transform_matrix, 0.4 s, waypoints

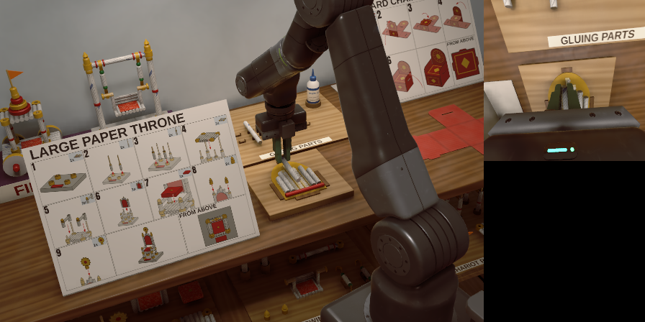R 542 -43 839, 0 0 -100, -17 -98 0, 11. Base. Camera -441 573 1628, 73 -38 -56, -50 -86 -8
matrix: 0.985 -0.173 0.004 0.542 -0.173 -0.985 -0.003 -0.043 0.005 0.002 -1.000 0.839; gripper: 0.011
base: 0.000 0.000 0.000

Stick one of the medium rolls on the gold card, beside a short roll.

matrix: 0.985 -0.175 0.002 0.537 -0.175 -0.985 0.003 -0.037 0.001 -0.004 -1.000 0.837; gripper: 0.009
